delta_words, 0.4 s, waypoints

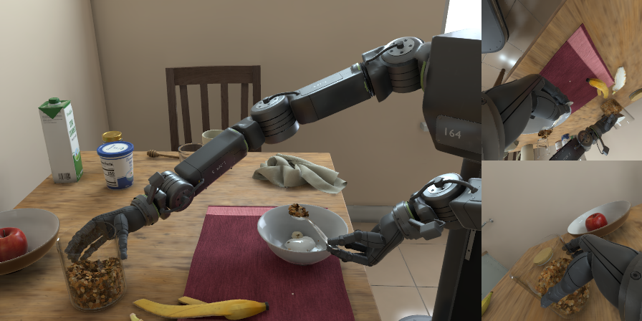R -271 459 653, -14 31 -94, -99 0 15, 81, tips 12 -14 102, 17 88 104, 3 87 105, -11 85 103, -23 77 90. L 151 436 633, -99 -3 15, 2 -100 -7, 0, tips 13 -35 104, 20 -42 105, 5 -44 105, -9 -36 47, -18 -35 43. Camera 539, -1 40 92, 100 2 0

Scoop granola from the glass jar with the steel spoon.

R down 3 away 1 tipnear 2 close 7t502523504i500482503m501488500r501496501l500500500 L left 4 up 12 away 4 tipnear 17 cw 4 tipleft 7t509462472i493522487m498518488r500500500l500500500
